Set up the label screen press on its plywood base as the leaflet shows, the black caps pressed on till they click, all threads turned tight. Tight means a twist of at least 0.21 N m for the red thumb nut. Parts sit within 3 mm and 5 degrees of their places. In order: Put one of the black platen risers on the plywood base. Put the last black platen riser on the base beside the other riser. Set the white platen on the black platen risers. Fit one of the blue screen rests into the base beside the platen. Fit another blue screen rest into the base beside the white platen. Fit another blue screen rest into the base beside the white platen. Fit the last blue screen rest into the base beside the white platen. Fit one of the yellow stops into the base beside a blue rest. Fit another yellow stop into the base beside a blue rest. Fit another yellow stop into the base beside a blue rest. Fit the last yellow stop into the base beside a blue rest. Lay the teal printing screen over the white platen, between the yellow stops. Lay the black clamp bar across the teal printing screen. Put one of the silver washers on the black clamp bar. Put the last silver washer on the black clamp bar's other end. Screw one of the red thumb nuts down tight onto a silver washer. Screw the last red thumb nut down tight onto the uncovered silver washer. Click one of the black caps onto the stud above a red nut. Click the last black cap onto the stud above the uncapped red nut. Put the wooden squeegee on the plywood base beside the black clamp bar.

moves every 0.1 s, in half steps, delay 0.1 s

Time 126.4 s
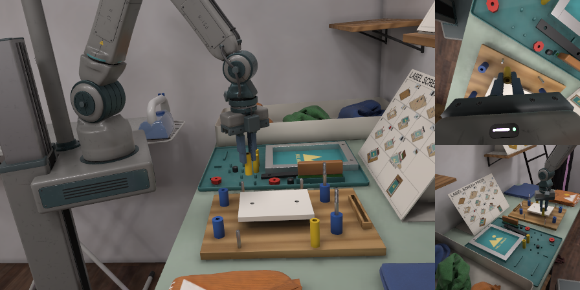C519 R511586463501600501590499544016e458459483

R478498382
R478498382
R479498385
R477498389e491516444
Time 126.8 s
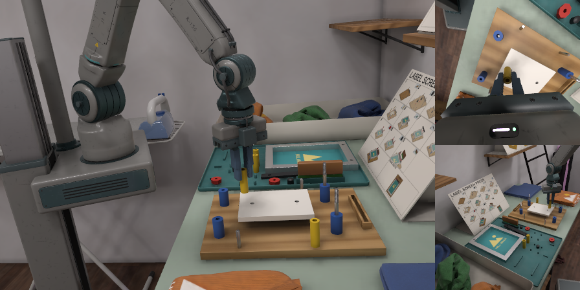C519 R506586437500600500590499544016e457461472

R481498395
R483498410
R487500430
R490506451
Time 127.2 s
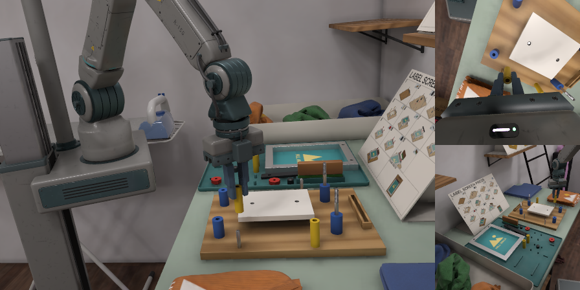C519 R502586416500600500590500544016e455465461

R494514468
R498516485
R501512496
R501508498
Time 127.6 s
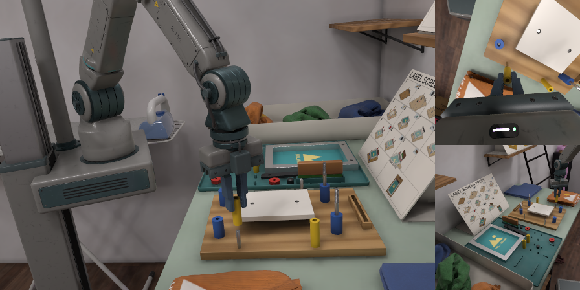C519 R500588410500600500590500544016e456468456

R500504500
R500500500500498500500
hold
hold
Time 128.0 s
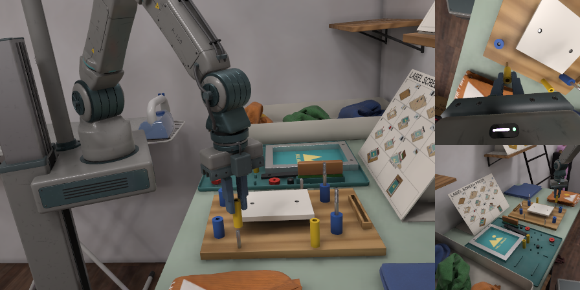C519 R501589410500600500589500545016e456468455

hold
R499508502
R497514503
R497518503
R500522500
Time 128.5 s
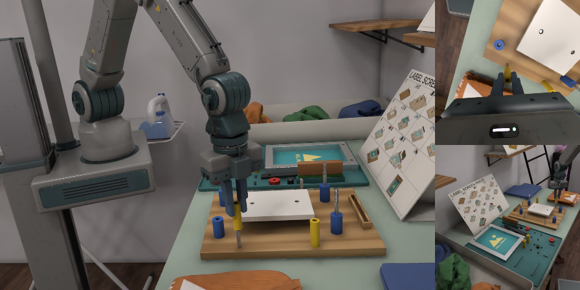C519 R500591410500600500589500545016e457469455

R500536500
R500550500
R500542500
R500528500
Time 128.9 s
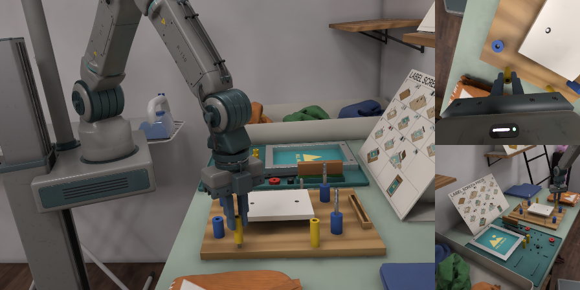C519 R500600410500600500589500545016e460473452

hold
R500504500
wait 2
R500500500500500500511
hold
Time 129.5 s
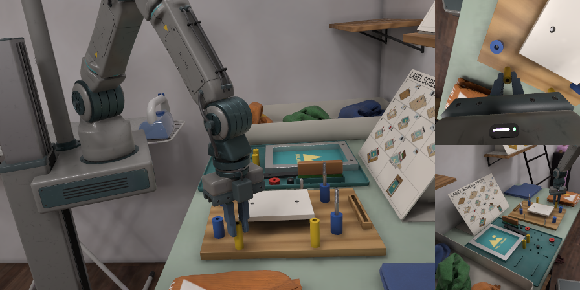C519 R500602410500600500589500545016e461475451

hold
hold
R502484504
R502456510
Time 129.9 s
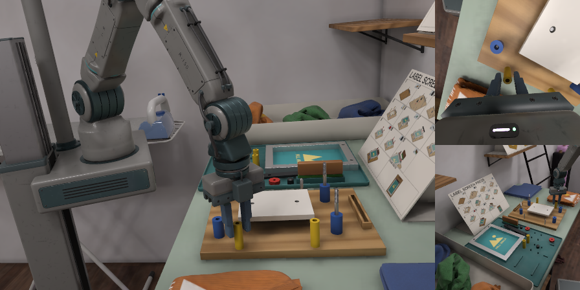C519 R500602410500600500589500545027e461475451

R506446535500500500503
R512460574
R521478604
R521490615
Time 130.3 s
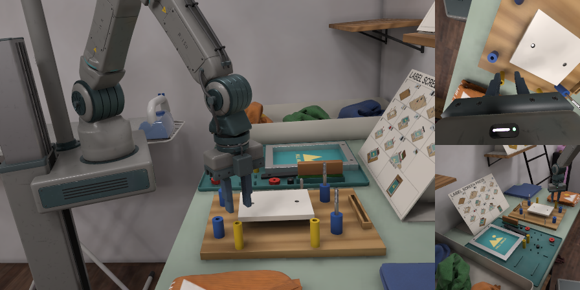C519 R502592422501600500589500545030e459468459

R520498616
R520500616e505484552
R523500616
R523498616
